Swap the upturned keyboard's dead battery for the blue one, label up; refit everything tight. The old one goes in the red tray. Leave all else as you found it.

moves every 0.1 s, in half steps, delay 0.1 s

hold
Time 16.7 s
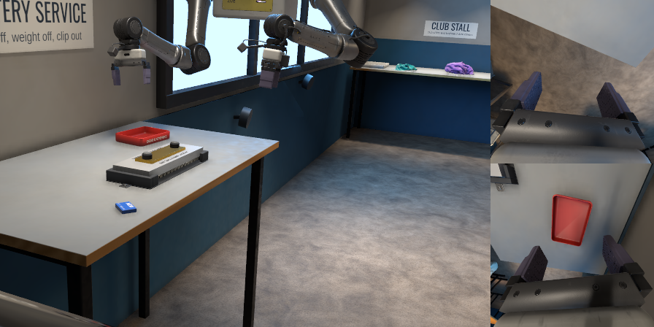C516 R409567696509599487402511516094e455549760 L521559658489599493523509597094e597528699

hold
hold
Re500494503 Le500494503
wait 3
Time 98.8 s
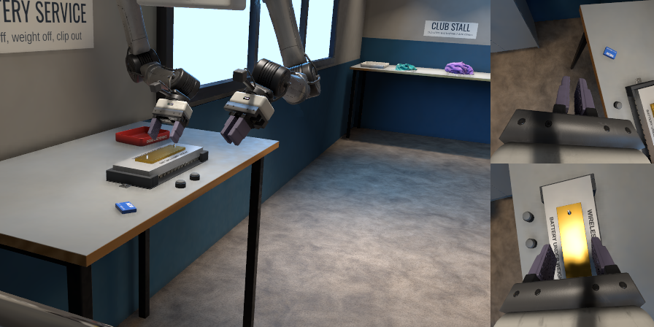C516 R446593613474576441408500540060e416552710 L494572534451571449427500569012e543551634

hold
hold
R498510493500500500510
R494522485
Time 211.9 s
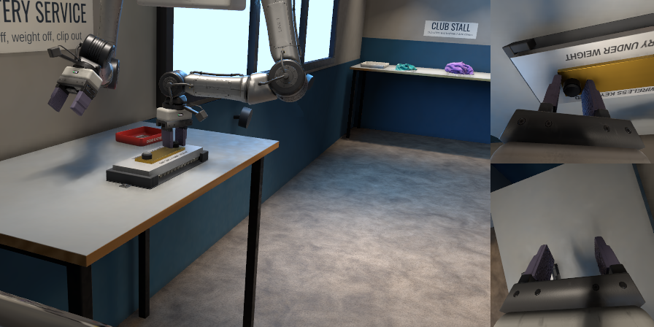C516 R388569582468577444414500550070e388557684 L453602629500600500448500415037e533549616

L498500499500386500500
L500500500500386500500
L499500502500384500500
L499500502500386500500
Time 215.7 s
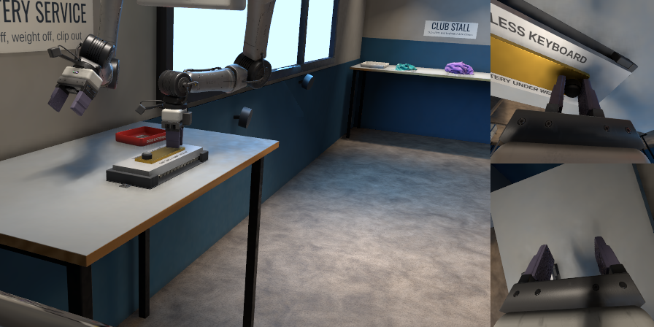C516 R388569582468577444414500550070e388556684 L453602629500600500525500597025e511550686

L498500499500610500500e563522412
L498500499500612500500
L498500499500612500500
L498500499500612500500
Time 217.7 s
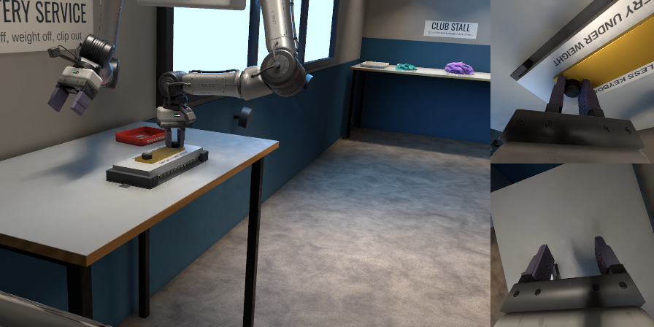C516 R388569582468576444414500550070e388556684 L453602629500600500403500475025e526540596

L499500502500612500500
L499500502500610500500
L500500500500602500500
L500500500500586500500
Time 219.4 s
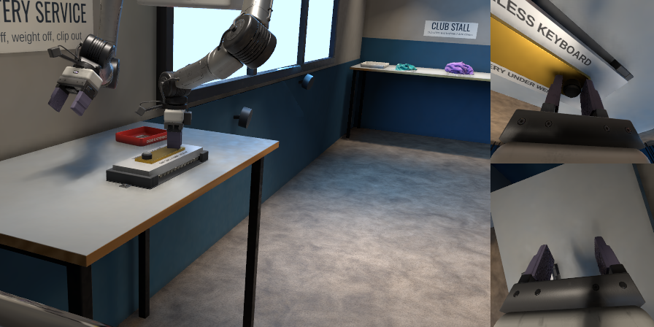C516 R388569582468577444414500550070e388556684 L453602629500600500498500600037e503521575

hold
L498498499
L498486499
L502470497
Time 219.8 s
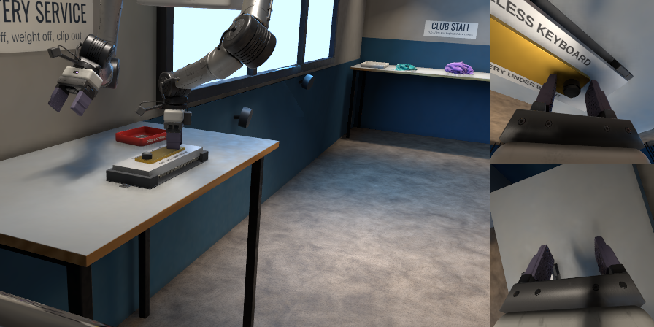C516 R388569582468577444414500550070e388556684 L453602629500600500498500600050e503521575

L510452487496494505500e524484486
L518442476491484508500
L537450455484468518500
L553462435478454526500
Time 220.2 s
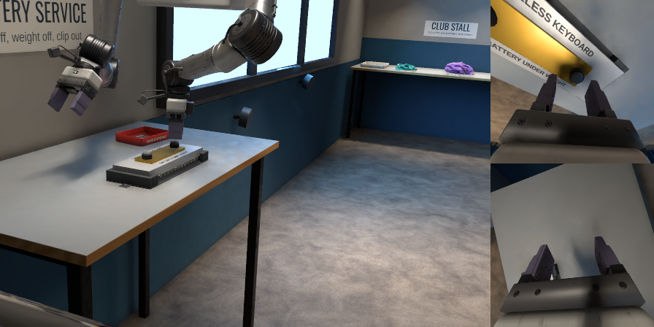C516 R388569582468577444414500550070e388556684 L455592626497600497492503600050e508517572

L565468424475448532500
L563470422476448534500
L562470424479450537500
L559468427482454539500
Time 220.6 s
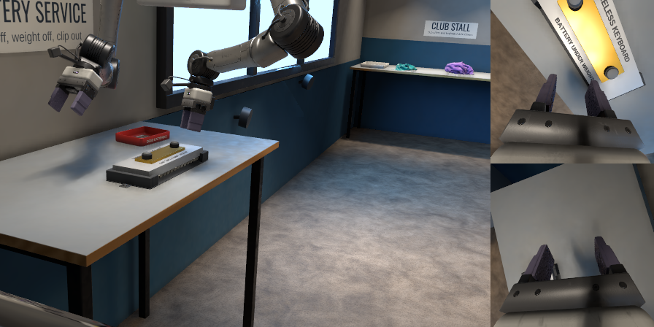C516 R388569582468577444414500550070e388556684 L467585611480595476456513589050e534513572

L557470433485458539500
L548474441487464536500
L536482457491474528500
L522488472494484518500
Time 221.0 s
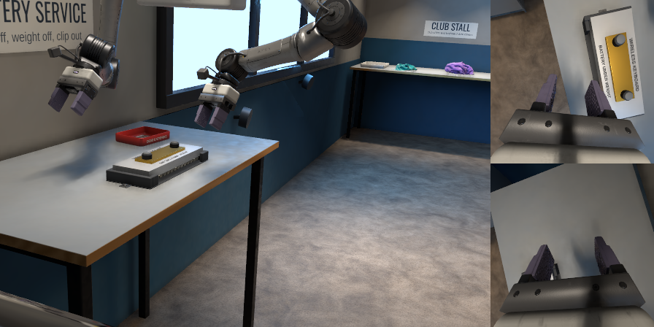C516 R388569582468577444414500550070e388556684 L479578596466583457427505568050e561507581

L511494486
L502498494498498503500
L498500499499500502500
hold
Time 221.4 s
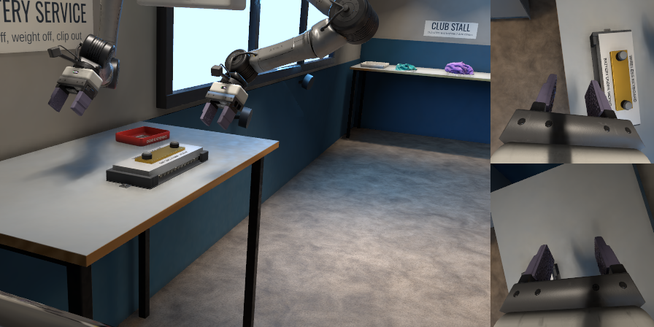C516 R388569582468577444414500550070e388556684 L482576592462579452422501563050e567504584

L500500500
hold
hold
hold
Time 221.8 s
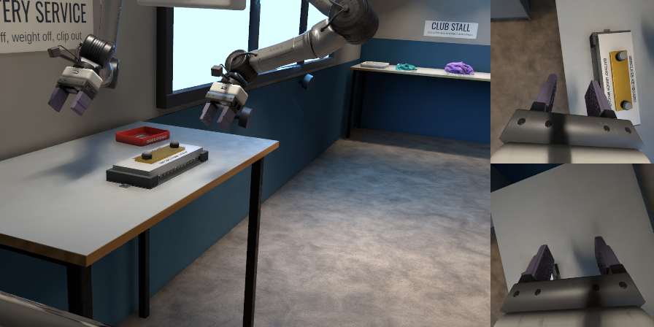C516 R388569582468577444414500550070e388556684 L482576592462579452422501563050e567505584

hold
hold
hold
hold
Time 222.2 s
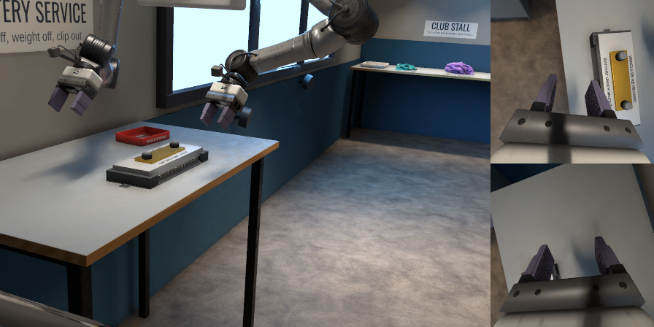C516 R388569582468577444414500550070e388556684 L482576592462579452422501563050e567505584

done
